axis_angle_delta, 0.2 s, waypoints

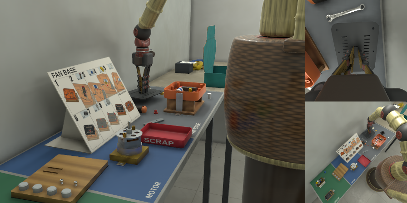R 714 -270 61, 1 -1 -100, 100 -4 1, 14. Base. Camera -88 995 414, 49 -83 -27, -86 -51 0

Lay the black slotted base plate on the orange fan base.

position: -1.7 0.3 4.7; rotation: 0.15 0.09 0.98 1.8; gripper: 0.9
